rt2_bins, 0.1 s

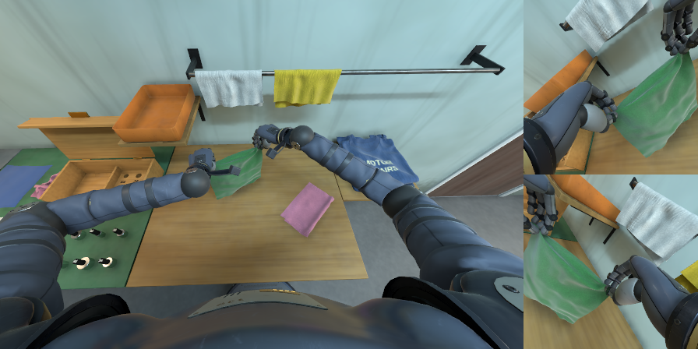R 620 -17 1050, 25 26 -93, 72 60 36, 0, tips 15 45 122, 21 59 126, 5 56 124, -12 53 122, -28 55 109. L 535 160 1043, 36 3 -93, -92 -18 -36, 0, tips 16 -43 122, 21 -57 125, 4 -57 124, -13 -54 122, -28 -56 109. Base. Head -3 54. Camera 122 -3 1554, 58 -3 -81, -5 -100 0

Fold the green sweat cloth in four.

0 138 128 129 128 126 126 255 128 128 128 128 128 128 128 128 128 128 128 128 128 128 128 140 130 129 129 125 125 255 128 128 128 128 128 128 128 128 128 128 128 128 128 128 128 128 128 128 128 128
